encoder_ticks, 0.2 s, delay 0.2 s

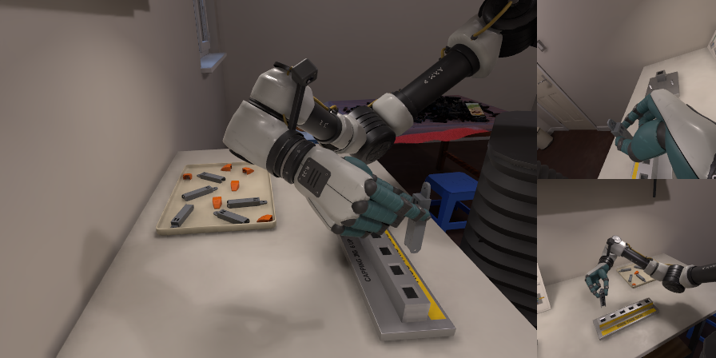R joints 40 36 85 109 -99 11, 491 -218 168, -53 73 -42, 79 61 6, 5, tips 15 32 124, 16 60 126, 7 45 62, -10 43 55, -22 42 51. Torso joints 269. Base. Camera 839 -165 366, -72 -54 -44, -59 81 -4
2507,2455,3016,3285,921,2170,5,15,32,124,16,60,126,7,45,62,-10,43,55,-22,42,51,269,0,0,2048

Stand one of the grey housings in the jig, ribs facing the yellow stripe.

2504,2407,2943,3223,895,2111,0,16,41,122,17,51,123,7,45,62,-10,43,56,-21,42,51,269,0,0,2048
